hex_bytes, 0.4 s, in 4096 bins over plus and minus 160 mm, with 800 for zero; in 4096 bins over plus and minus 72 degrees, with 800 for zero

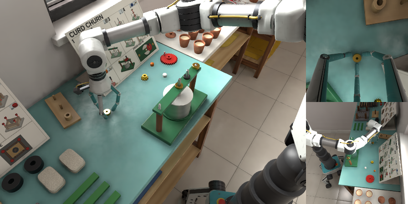R -191 740 578, 0 100 1, -2 -1 100, 39, tips 0 -26 199, 22 13 199, -23 13 199. Base. Camera 1556, 0 76 65, 100 0 0

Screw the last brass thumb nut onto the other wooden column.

7FF7FB8038047FD800D898008448007D17E07FF82E7E17FF800800800
